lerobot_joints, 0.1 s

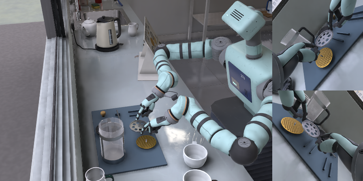R joints 85 49 -69 114 66 -91 107, 561 -51 55, 12 6 -99, 98 15 13, 0, tips 28 66 79, 24 94 102, 4 34 54. L joints 76 53 -59 116 65 -88 94, 565 86 55, 12 -6 -99, -97 21 -13, 0, tips 28 -66 79, 24 -92 102, 5 -34 54. Torso joints 151. Base. Camera 866 1032 889, -20 -83 -52, -97 25 -2
{"right_j1.pos": 84.7, "right_j2.pos": 48.8, "right_j3.pos": -68.6, "right_j4.pos": 114.1, "right_j5.pos": 65.6, "right_j6.pos": -91.4, "right_j7.pos": 107.0, "right_grip.pos": 0, "right_thumb_x.pos": 27.8, "right_thumb_y.pos": 65.8, "right_thumb_z.pos": 78.9, "right_index_x.pos": 23.9, "right_index_y.pos": 93.6, "right_index_z.pos": 101.6, "right_middle_x.pos": 4.1, "right_middle_y.pos": 33.6, "right_middle_z.pos": 53.8, "left_j1.pos": 75.9, "left_j2.pos": 53.1, "left_j3.pos": -59.1, "left_j4.pos": 115.8, "left_j5.pos": 64.7, "left_j6.pos": -88.2, "left_j7.pos": 94.1, "left_grip.pos": 0, "left_thumb_x.pos": 27.8, "left_thumb_y.pos": -65.8, "left_thumb_z.pos": 79.2, "left_index_x.pos": 24.2, "left_index_y.pos": -91.5, "left_index_z.pos": 102.0, "left_middle_x.pos": 5.0, "left_middle_y.pos": -33.5, "left_middle_z.pos": 54.1, "t1.pos": 150.8, "forward.pos": 0.0, "left.pos": 0.0, "turn_left.pos": 0.0}

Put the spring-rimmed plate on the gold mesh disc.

{"right_j1.pos": 86.2, "right_j2.pos": 43.7, "right_j3.pos": -69.1, "right_j4.pos": 110.6, "right_j5.pos": 65.5, "right_j6.pos": -92.8, "right_j7.pos": 107.8, "right_grip.pos": 0, "right_thumb_x.pos": 27.8, "right_thumb_y.pos": 65.8, "right_thumb_z.pos": 78.9, "right_index_x.pos": 30.9, "right_index_y.pos": 95.2, "right_index_z.pos": 99.9, "right_middle_x.pos": 4.1, "right_middle_y.pos": 33.6, "right_middle_z.pos": 53.7, "left_j1.pos": 73.9, "left_j2.pos": 57.4, "left_j3.pos": -57.7, "left_j4.pos": 116.6, "left_j5.pos": 65.0, "left_j6.pos": -83.9, "left_j7.pos": 89.3, "left_grip.pos": 0, "left_thumb_x.pos": 27.9, "left_thumb_y.pos": -66.5, "left_thumb_z.pos": 78.4, "left_index_x.pos": 30.8, "left_index_y.pos": -93.8, "left_index_z.pos": 100.6, "left_middle_x.pos": 5.0, "left_middle_y.pos": -33.4, "left_middle_z.pos": 54.3, "t1.pos": 150.9, "forward.pos": 0.0, "left.pos": 0.2, "turn_left.pos": 0.0}
